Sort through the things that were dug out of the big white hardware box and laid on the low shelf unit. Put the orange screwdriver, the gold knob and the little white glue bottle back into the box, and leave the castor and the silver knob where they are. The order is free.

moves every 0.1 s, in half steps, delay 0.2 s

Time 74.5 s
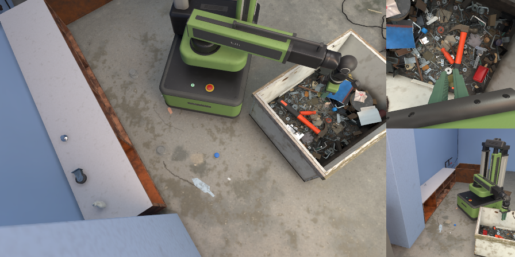C571 R640797390501600499462499407012e616730400

hold
hold
hold
R500510500e499510498
R500526500e499526498
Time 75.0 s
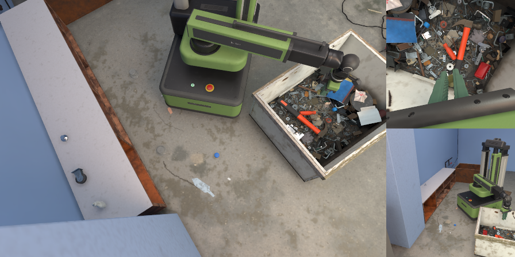C571 R640797391500600500463500407012e617730400

R500548500e499544498
R500562500e500554500
R499570498e500560500
R499568498e500562500
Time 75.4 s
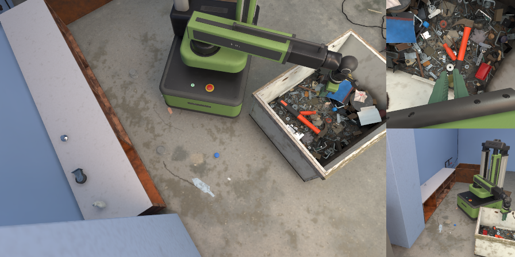C571 R640803391500600500463500407012e617735400

R500558500e500558500
R500540500e500540500
hold
hold
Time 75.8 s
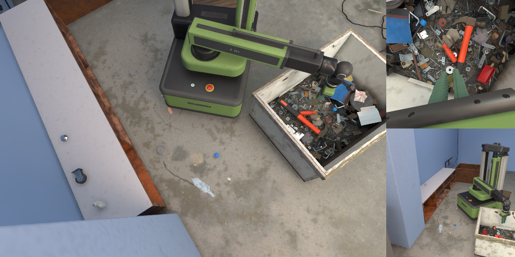C571 R640812391500600500463500407012e617745400

hold
hold
R500498500500500500540
R500500500500500500540
R500500500500500500540
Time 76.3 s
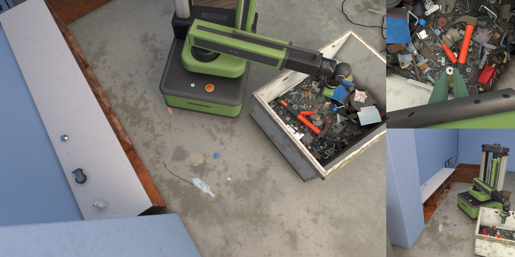C571 R640812391500600500463500407015e617745400

R500500500500500500527
hold
hold
hold
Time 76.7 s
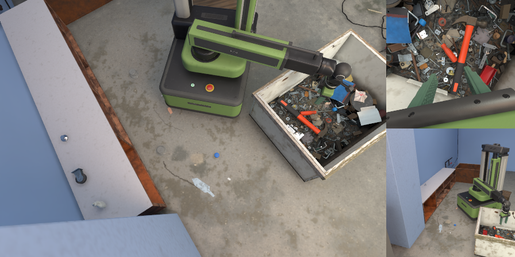C571 R640812391500600500463500407064e617745400

hold
hold
R500498500
R500488500e500488500
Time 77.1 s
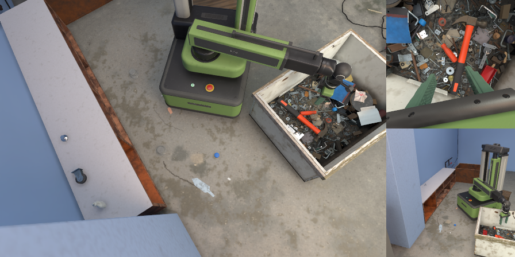C571 R640812391500600500463500407064e617745400

R500470500e500470500
R500450500e500454500
R500436500e500444500
R500434500e500440500
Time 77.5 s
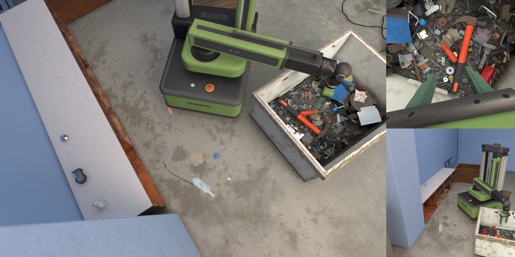C571 R640809391500600500463500407064e617742400

R500440500e500440500
R500456500e500456500
hold
hold
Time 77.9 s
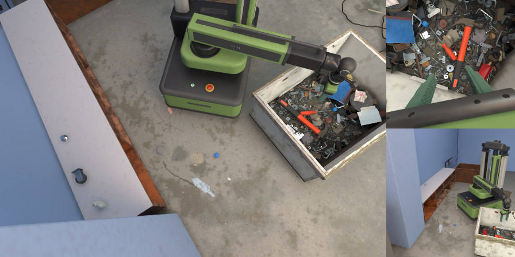C571 R640799391500600500463500407064e617732400

hold
hold
hold
R500498487498502496500
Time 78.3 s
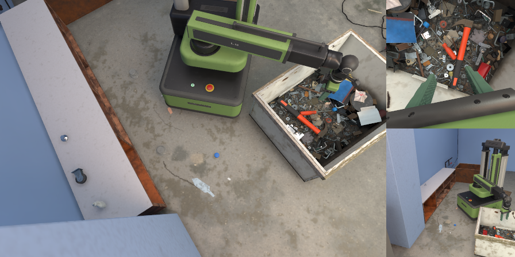C571 R640798391500600500463500407064e617731400

R502498471496506491503
R503496441490512483500
R501494413484518475500
R499486379476524463500
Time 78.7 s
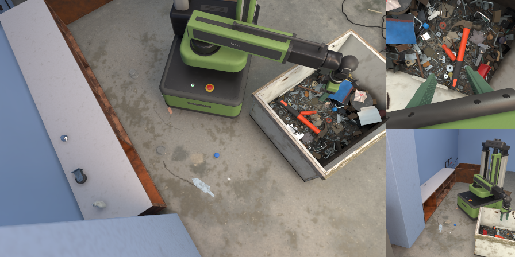C571 R640798387504600498460500408067e615731398

R493476353470530454504
R484462333466534450500
R476448326462536447500
R462436324461536450500
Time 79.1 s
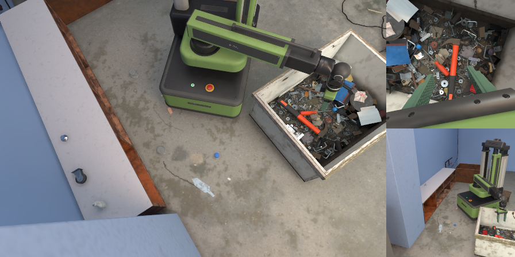C571 R640796366524596482447498415071e602731390

R449426330462536452504
R430428336465534459500
R414432344468534464500
R396446352475536474500
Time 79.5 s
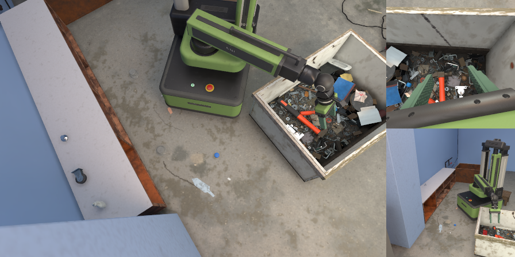C571 R634787342540583461433498426075e585731381

R384458360481538482500
R371470366486538489500
R361478373490538493500
R351486380492538497500
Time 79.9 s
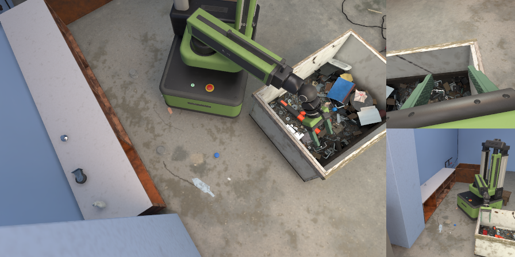C571 R619779319542571444420500440075e571731373

R347488386492538497500
R342490393493538499500
R338490399493538499500
R333490406493540499500
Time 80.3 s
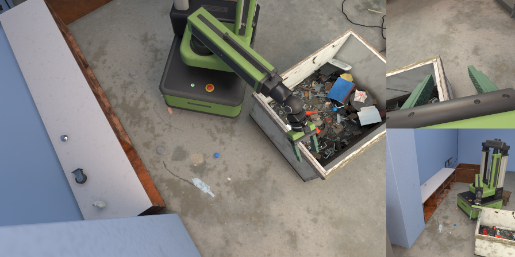C571 R593776297530567433408501460075e558731363

R330490414493540499500
R324490421494540501500
R321490429494538501500
R318490437494538501500
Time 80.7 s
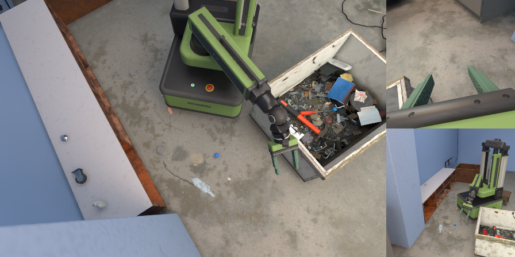C571 R566775283516565426402501479075e544731355

R317490444494538501500
R314490452494540501500
R313490459494540501500
R311490469495540503500
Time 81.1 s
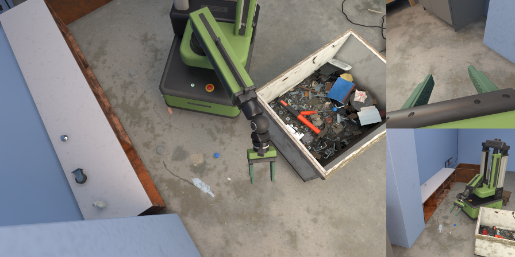C571 R542774274503563423400501497075e529731349

R310490476495538503500
R307490484495538503500
R309490492495538503500
R308490499495540503500
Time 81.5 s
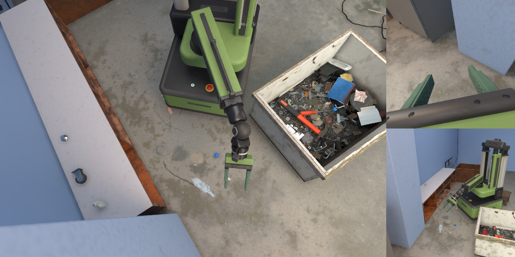C571 R512772269487561422401501517075e514731346

R309490507495538503500
R310490509495536504500
R312490508495532504500
R313492501497528504500
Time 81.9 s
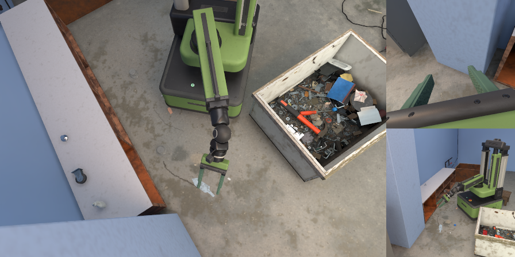C571 R479770269469558425408501538075e498731344

R315494496497522504500
R316496489499516503500
R317498486498512501500
R315500487498510501500
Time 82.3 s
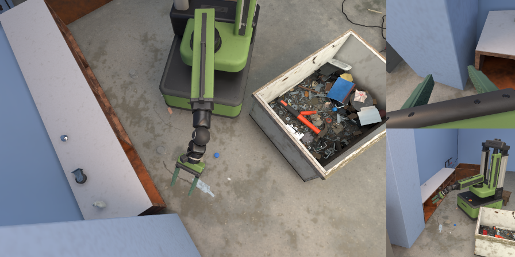C571 R453769269460557428413500549075e480731341

R315500491
R315500500501506502500
R316498509501506502500
R321498518501506502500
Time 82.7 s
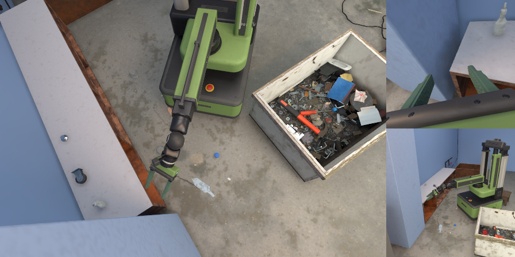C571 R424770266457557430415501553075e457732337

R328498523500506500500
R346498525
R370498525500504500500
R405498523
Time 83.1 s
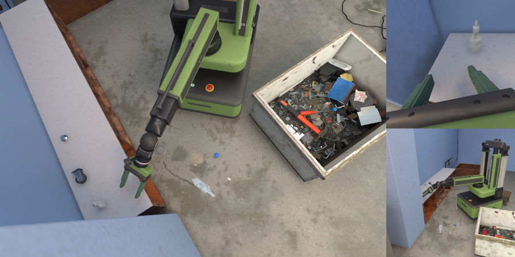C571 R396770269455557431416500555075e435732338

R433498518
R463498511
hold
hold
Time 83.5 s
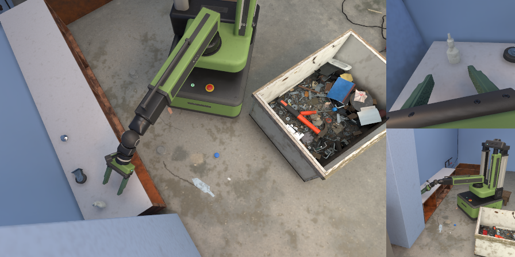C571 R380769272454556431417501556075e424732339

hold
R494504492504504498497
R487510482505506497493
R477520464510510493500
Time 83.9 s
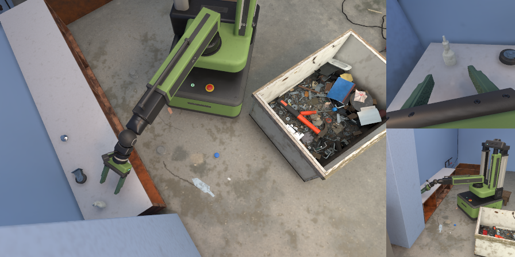C571 R379769272454556431417500556075e424732339

R468530451513514490495
R463534440515516489500
R459534435515514489497
R459528440513510490500
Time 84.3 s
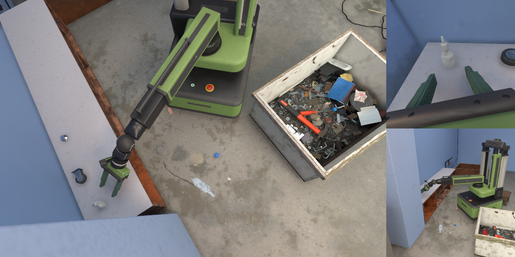C571 R376773267452562437420500561063e420731328

R459524444510504493500
R460518452508502494500
R463516458506500495497
R471512467506500495500
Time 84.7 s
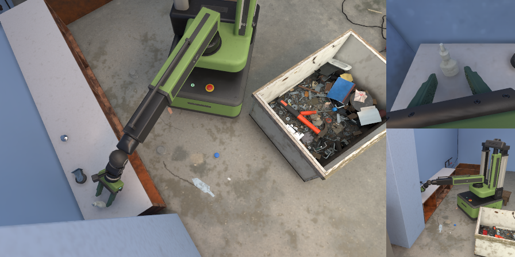C571 R369777257453568444424500565060e413732315

R480508476
hold
R493500494
hold
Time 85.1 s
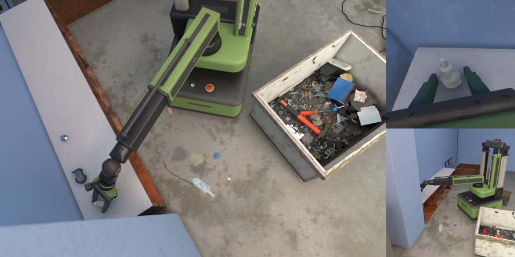C571 R365779252454571446424500565057e408732309

hold
hold
R500500500500500500496
hold
R500500500500500500496
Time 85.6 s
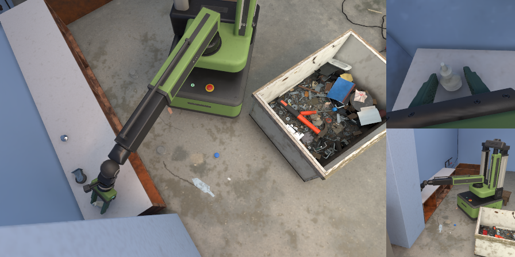C571 R364779252454571446424500565057e408732309

R500500500500500500496
hold
R500500500500500500496
hold
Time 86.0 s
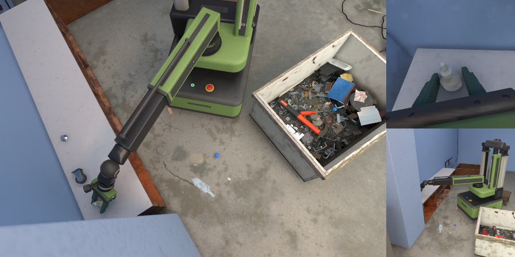C571 R364779252454571446424500565049e408732309

hold
R500500500500500500496
hold
R500500500500500500496
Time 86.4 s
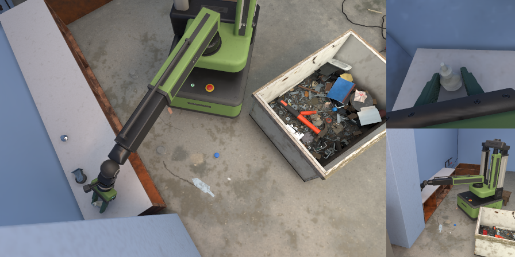C571 R364779252454571446424500565041e408732309

hold
R500500500500500500496
hold
R500498500
R502492499496500502500
R503482501494500505500
R511470504487500510500
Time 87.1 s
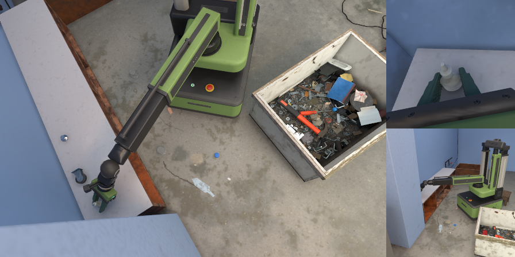C571 R364779252454571446424500565037e408732309

R522458505483498515500
R547450507480494518500
R576448507478490519500
R610456508481484516500
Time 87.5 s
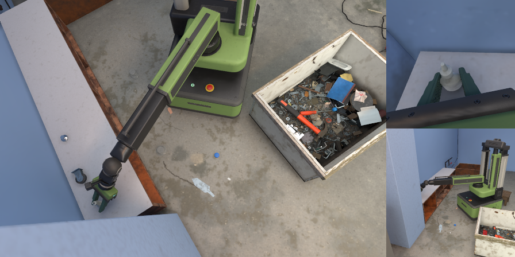C571 R366775252451565442424500564037e413731314

R639468510485480509500
R663482512491474504500
R677492515495472503500
R686498519498470501500
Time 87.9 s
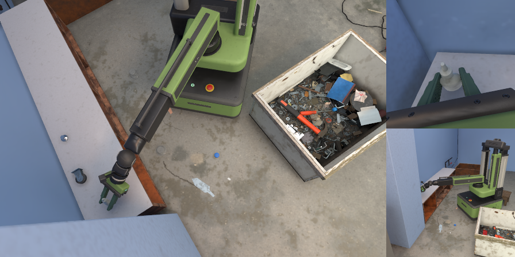C571 R383768254452555432418500558037e430731323

R688500525500468500500
R688502534502468499500
R686502539502468499500
R687502541502468499500
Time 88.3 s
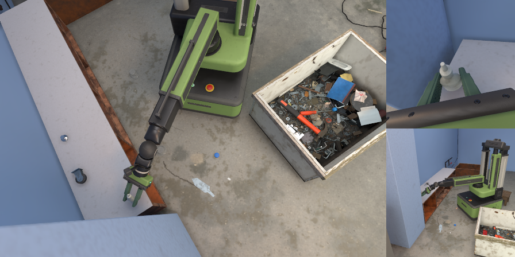C571 R412767257462553424410500544037e449732332

R685504537502468499500
R685506528504466498500
R685508517505466497500
R687510503505468497500
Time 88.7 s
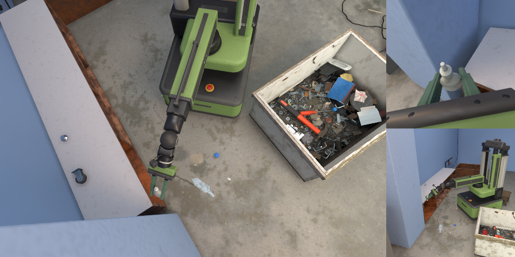C571 R442767263475553419404499529037e467732343

R689510493505468497500
R692512490505468497500
R693514492505468497500
R695514497505468497500
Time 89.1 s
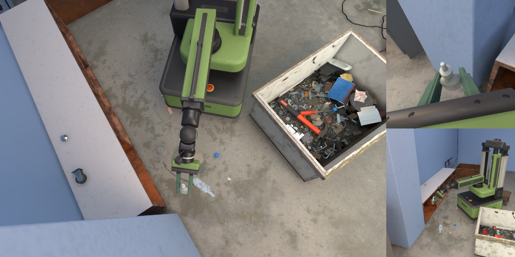C571 R471768264489555417401499512037e483731344

R695514502506468499500
R695512511506468499500
R692512519508468498500
R692512527508468498500
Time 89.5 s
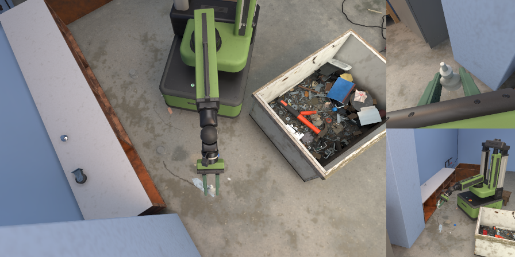C571 R501770264503558418400499496037e500732344

R691512535509468500500
R688512544507470501500
R687512550507470501500
R685512560507468501500
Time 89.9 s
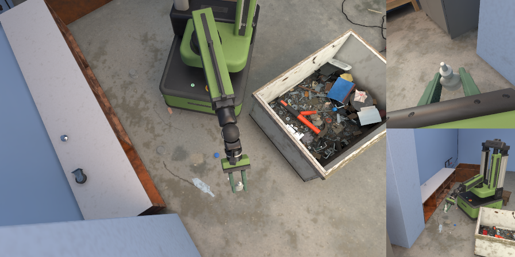C571 R531772269516561422402500479037e517731346

R683512565507468501500
R680512573507468501500
R677512581507468501500
R672512590507468501500
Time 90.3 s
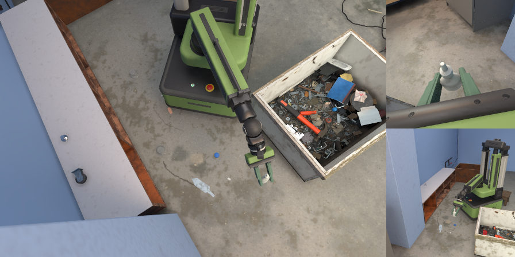C571 R563774280529563428407499462037e534731351

R668512596507468501500
R665512602508468503500
R661512608506468504500
R655512615506468504500
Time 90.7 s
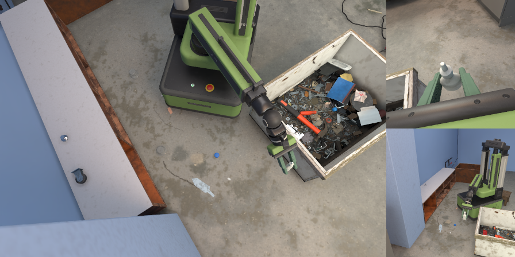C571 R587776292538566435414499449037e550731358

R649512620506468504500
R642516625509470505500
R635522629512470507500
R626534629518470514500
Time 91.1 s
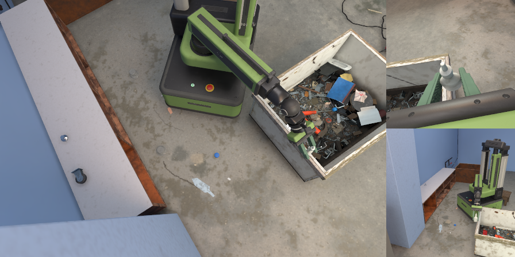C571 R614778313547569445425499434037e565731368

R618546630523470520500
R607558629527472529500
R597566631533474538500
R585570635535474546500
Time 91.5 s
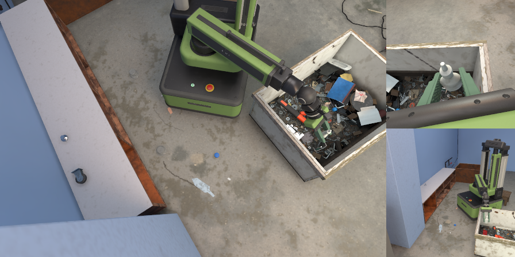C571 R633784333548578459436499423037e581731376

R574566640537474551500
R562558643537474556500
R553546643535476556500
R541532631531478552500
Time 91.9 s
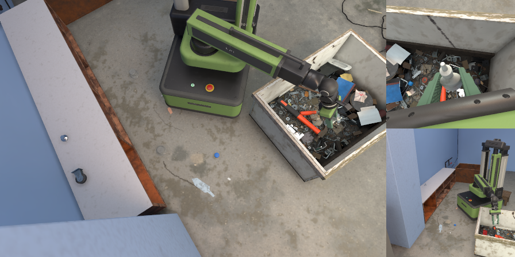C571 R644793352533592478446499416037e604731381

R531518614526482545500
R521508587521486535500
R513504560514490525500
R507502534509494514500
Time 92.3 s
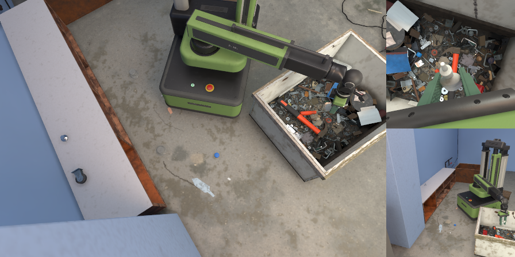C571 R651798374506600496457499410037e624731387

hold
hold
hold
hold
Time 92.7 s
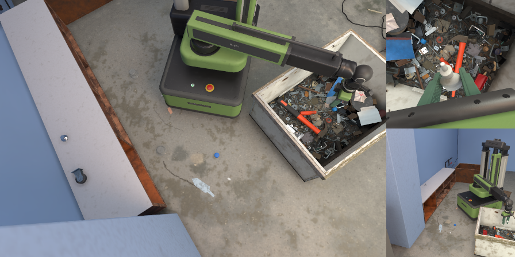C571 R651799378500600500459500409037e629731389

R500504500
R500516500e500518500
R500536500e500534500
R500554500e500550500
R500566500e500560500
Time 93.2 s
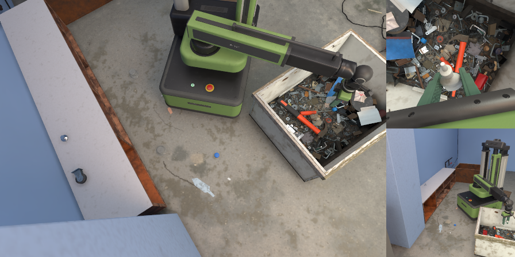C571 R651801378500600500459500409037e629733389

R500566500e500562500
R500554500e502556499
R500536500e502536499
hold
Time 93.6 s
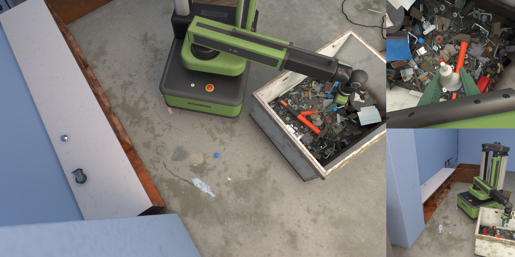C571 R651810378500600500459500409037e629743389

hold
hold
R500500500500500500540
R500500500500500500540
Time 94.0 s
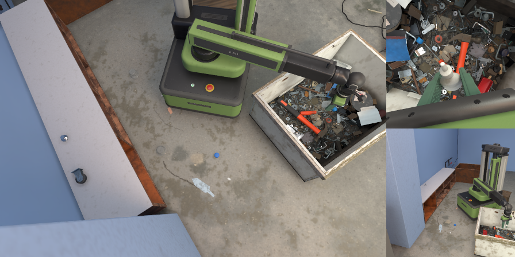C571 R651812378500600500459500409038e629745389

R500500500500500500540
R500500500500500500540
R500500500500500500537
hold
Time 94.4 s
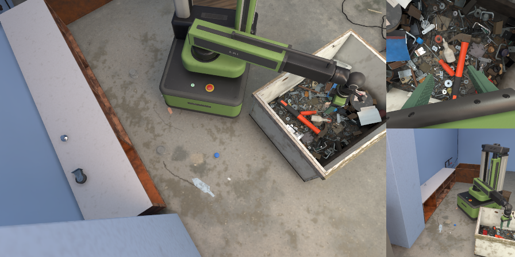C571 R651812378500600500459500409095e629745389

hold
hold
hold
hold
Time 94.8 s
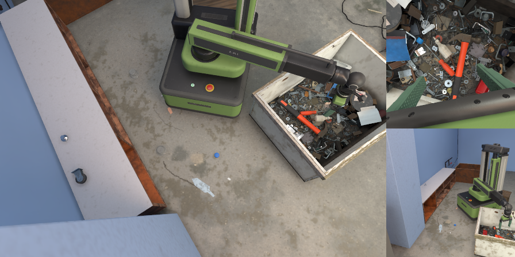C571 R651812378500600500459500409110e629745389

hold
hold
R500492500e500492500
R500478500e500480500
